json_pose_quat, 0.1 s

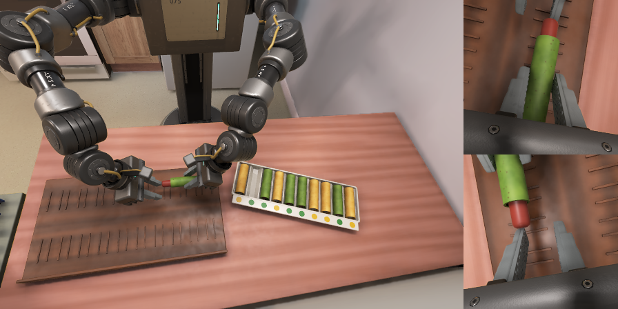R 672 -189 81, 3 50 -87, 100 -6 0, 30. L 660 -96 91, -4 -58 -82, -100 7 0, 27. Base. Camera 932 -93 725, -46 19 -87, 21 97 10
{"right": {"position": [0.672, -0.189, 0.081], "rotation": [0.178, -0.703, -0.663, -0.187], "gripper": 0.030}, "left": {"position": [0.660, -0.096, 0.091], "rotation": [0.222, 0.652, -0.695, 0.206], "gripper": 0.027}, "base": [0.000, 0.000, 0.000]}

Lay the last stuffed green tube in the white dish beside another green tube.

{"right": {"position": [0.673, -0.173, 0.082], "rotation": [0.177, -0.703, -0.663, -0.188]}, "left": {"position": [0.660, -0.097, 0.092], "gripper": 0.024}}
